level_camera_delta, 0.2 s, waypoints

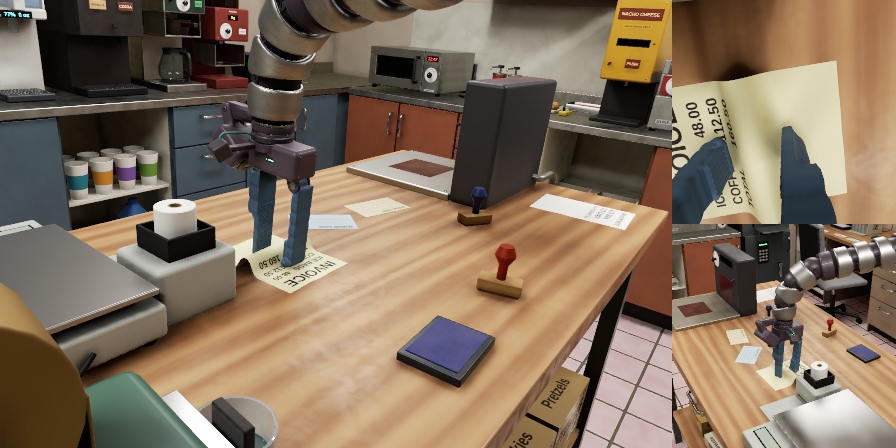R -95 349 778, -5 100 4, -80 -7 59, 51. Camera 361, 2 36 93, 100 -7 0

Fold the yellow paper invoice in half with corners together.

R501507500502500502493
